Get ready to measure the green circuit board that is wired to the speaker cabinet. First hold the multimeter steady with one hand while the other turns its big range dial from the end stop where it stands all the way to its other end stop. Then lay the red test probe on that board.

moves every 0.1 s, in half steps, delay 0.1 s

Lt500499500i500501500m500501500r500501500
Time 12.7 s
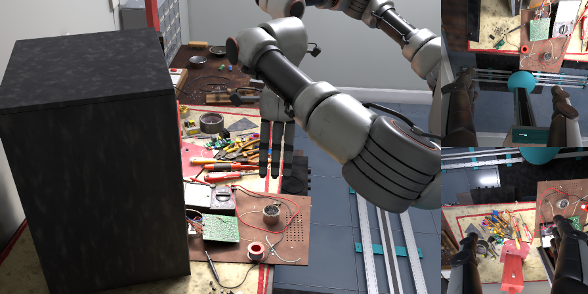C534 R540663567500600500485500401126t500425645i523574647m500574647r477574647e602617621 L526644460500600500515499599126t500576645i523426647m500426647r477426647e554599383

R492504498t500506500i500494500m500494500r500494500 L497506507t500494500i500506500m500506500r500506500
R483510495498498502500t500511500i500489500m500489500r500489500 L490514519t500488500i500512500m500512500r500512500
R471518490494498501500t500511500i500489500m500489500r500489500 L484524532t500489500i500511500m500511500r500511500
R460524486491498502500t500509499i500490499m500490499r500490499 L477534544500498500500t500490500i500511500m500511500r500511500
R448532482487496504500t500507499i500489499m500489499r500489499 L473544554t500493500i500511500m500511500r500511500
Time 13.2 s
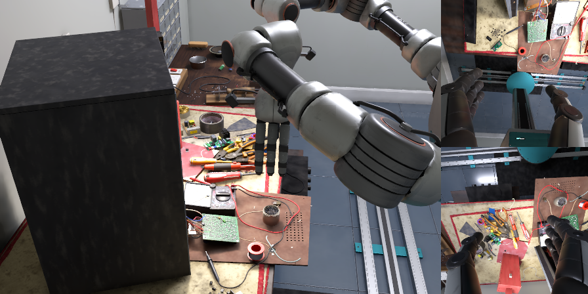C534 R534666565499600496486496401107t500436645i523561647m500561647r477561647e598619619 L522649467501600500514500599106t500563645i523439647m500439647r477439647e551601390

R441536478483494505500t500506500i500489500m500489500r500489500 L470550561500498500500t500494500i500511500m500511500r500511500
R437540478480494506500t500506500i500488500m500488500r500488500 L469554565500496502500t500494500i500511500m500511500r500511500
R435544477478494508500t500507500i500487500m500487500r500487500 L469556567t500493500i500511500m500511500r500511500
R435544477476492508500t500508500i500488500m500488500r500488500 L469556567502498500500t500492499i500511500m500511500r500511500
R435544477474492507500t500509500i500488500m500488500r500488500 L467558565502496500500t500491499i500511500m500511500r500511500e481526566
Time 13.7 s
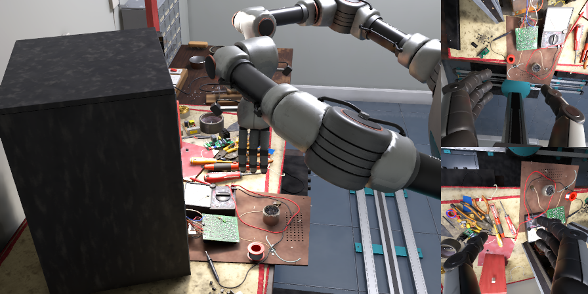C534 R517677558496597477493477403080t500445645i523543646m500543646r477543646e589628615 L514663485501600500512500599081t500555646i523456647m500456647r477456647e543608408

R435548477474492507500t500510499i500488500m500488500r500488500 L468560563502496502500t500490500i500512500m500512500r500512500
R435548477474492509500t500510500i500488500m500488500r500488500 L469558565502496502500t500490500i500512500m500512500r500512500
R437548480474492509500t500511500i500488500m500488500r500488500 L469560563502496502500t500490500i500512500m500512500r500512500
R437550480474492509500t500511500i500488500m500488500r500488500 L469562563500496502500t500490500i500513500m500513500r500513500
R439550478476492508500t500511500i500488500m500488500r500488500 L470562561t500489500i500511500m500511500r500511500
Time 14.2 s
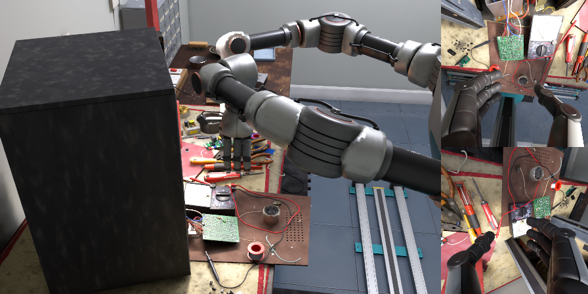C534 R499690551493588454503454411049t500459645i523525647m500525647r477525647e580642609 L505680502501600499508501600050t500541645i523473647m500473647r477473647e540618428

R441548480478494508500t500512500i500495500m500495500r500495500 L470562559502498502500t500488500i500506500m500506500r500506500
R447546482480496506500t500512500i500495500m500495500r500495500 L473560556502496502500t500488500i500504500m500504500r500504500
R450544482484496507500t500512500i500496500m500496500r500496500 L474558550t500487500
R456540483487496506500t500513500 L477552544t500496499i500503499m500503499r500503499
R462536485489498504500t500504498 L480548539502498502500t500487495i500508497m500508497r500508497
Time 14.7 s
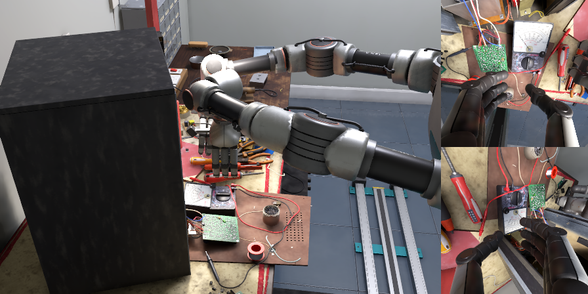C534 R484703546492579439510439421024t500475645i523517647m500517647r477517647e571655596 L498697517501600499506500600027t500526645i523481647m500481647r477481647e541633448

R466532487493498503500t500514495i500492497m500492497r500492497 L483544533t500495500i500500499m500500499r500500499
R471528490495498503500t500505500i500499500m500499500r500499500 L485538528t500493498i500502499m500502499r500502499
R477524492t500507499i500497499m500497499r500497499 L488530522t500488497i500504499m500504499r500504499
R481520494t500513495i500495498m500495498r500495498 L490524519t500501501i500498501m500498501r500498501
R487512495t500499501i500502501m500502501r500502501 L494516511t500503502i500496501m500496501r500496501
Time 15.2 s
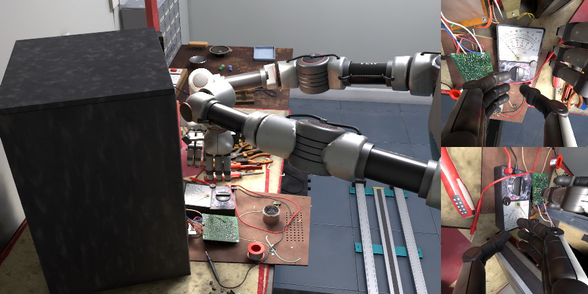C534 R477710543492576435512436424008t500486643i523512645m500512645r477512645e565661584 L494707525501600500505500600011t500515642i523486645m500486645r477486645e546643461

Ri500504501m500504501r500504501 L497508504500500502500
Li500497501m500497501r500497501
Ri500503501m500503501r500503501
hold
R499506496 L498506500
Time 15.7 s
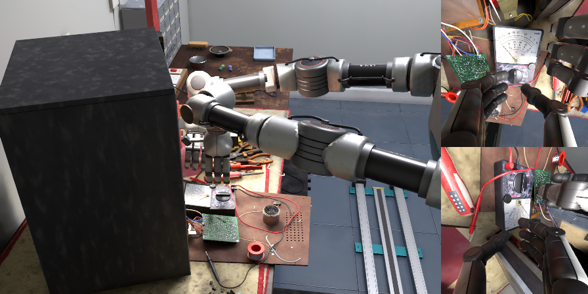C534 R476711543492576435512436424015t500483644i523516647m500516647r477516647e564662583 L494708525500600500505500600022t500520645i523481647m500481647r477481647e547644462

R498514487 L496518499
R499526485 L498530502
R500536488 L498536502
R500538492 L498536500
R498534498 L500532500
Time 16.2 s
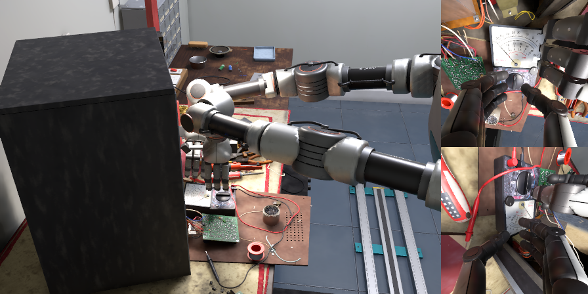C534 R476718540492576435512436424016t500483644i523516647m500516647r477516647e564666580 L493715525500600500505500600022t500520645i523481647m500481647r477481647e548649463

R500530500 L500528500
R500524500 L500524500
R500520500 L500520500
R500518500 L500514500
R500512500 L500510500
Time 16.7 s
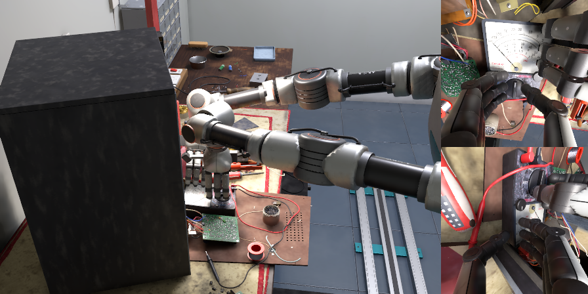C534 R476724540492576435512436424016t500483644i523517647m500517647r477517647e563669577 L493722525500600500505500600022t500520645i523481647m500481647r477481647e549653464

hold
L498502502500498500500
hold
Ri500498499m500498499r500498499 L498502500
Li500501500m500501500r500501500
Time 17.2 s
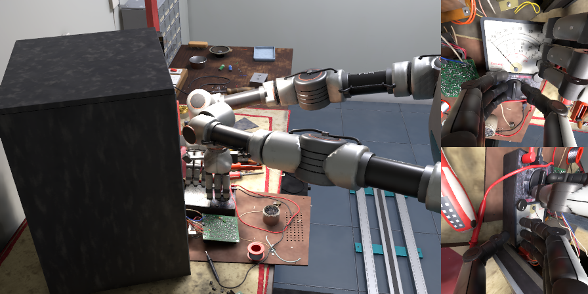C534 R476724540492575435512436424017t500483644i523518647m500517647r477517647e563669577 L493722525500600500504500600022t500520645i523481647m500481647r477481647e549654465

Rt500504501i500499500m500499500r500499500 Lt500495500i500505500m500505500r500505500
hold
Rt500504500i500500501 Li500505500m500505500r500505500
Rt500506500i500499500r500499500 Lt500495500i500505500m500505500r500505500
Rt500506500i500499500m500499500 Lt500495500i500505500m500505500r500505500
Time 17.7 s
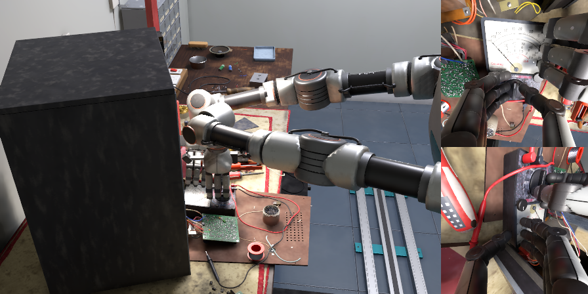C534 R476724540492575435512436424014t500487645i523518647m500518647r477518647e563669577 L493722525500600500504500600011t500515645i523486647m500486647r477486647e549654465

Lt500495500i500505500m500505500r500505500
Rt500502499i500498499m500498499r500498499 Lt500495500i500505500m500505500r500505500
Rt500504498i500496499m500496499r500496499 Lt500501500i500505500m500506500r500506500
Rt500505497 Lt500501500i500505500m500501500r500501500
Lt500497499i500500499m500502499r500502499
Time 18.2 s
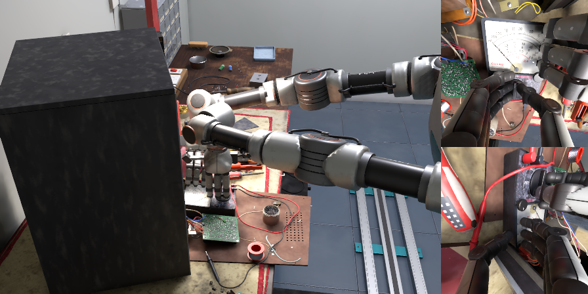C534 R476724540492575435512436424011t500489645i523518647m500518647r477518647e563669577 L493722525500600500504500600005t500513645i523493647m500491648r477491648e549653464

Rt500504498i500496499 Lt500492497i500501499m500503498r500502498
Lt500491497m500504498r500503498
Lr500504498
Lm500505498
Lt500494498
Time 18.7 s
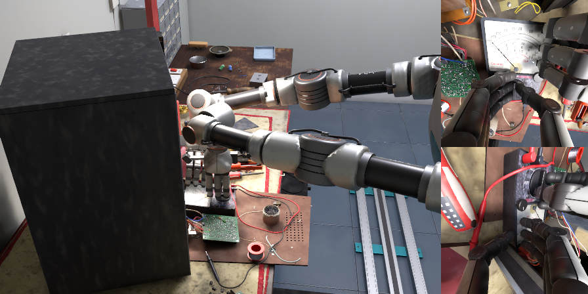C534 R476724540492575435512436424010t500490644i523518647m500518647r477518647e563669577 L493722525500600500504500600003t500510645i523494646m500490647r477491647e549654465

Lm500506498
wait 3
L498504500
hold
hold
L496504499500486500500
L496504497500468500500
L499504496500452500500
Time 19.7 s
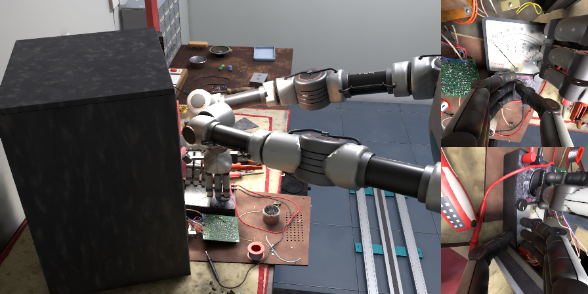C534 R476724540491575435512436424010t500490644i523518647m500518647r477518647e563669577 L493722525500600500497500600003t500510645i523494646m500490647r477491647e549654464

L499504494500442500500
L499504494500438500500
L499504496500436500500
L501504496502436500500
L501506496502436500500
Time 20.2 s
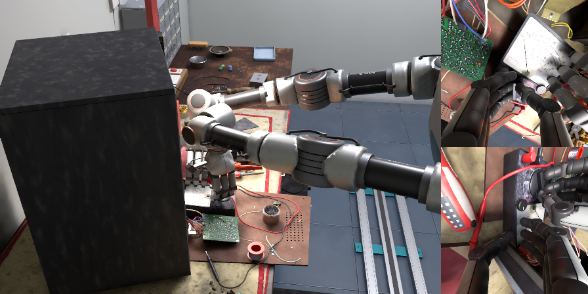C534 R476724540491575435512436424010t500490644i523518647m500518647r477518647e563669577 L494722523500600500444500583003t500510645i523494646m500490647r477491646e546652460

L501506496500436500500
L503506496500434500500
L502506498500434500500
L502506498500436500500
L502506498500436500500
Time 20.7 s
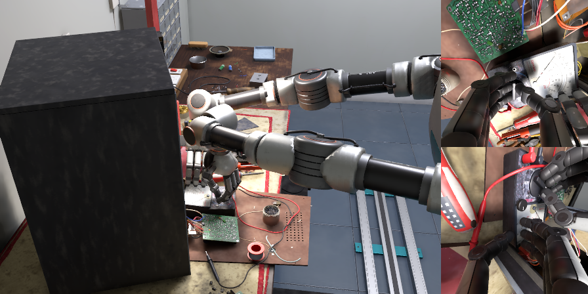C534 R476724540491575435512436424010t500490644i523518647m500518647r477518647e563669577 L495722522500600500406500535003t500510645i523494646m500489647r477491647e545650458

L502506500502436500500
L502506500502436500500
L502506500500436500500
L502506502500436500500
L502506502500436500500
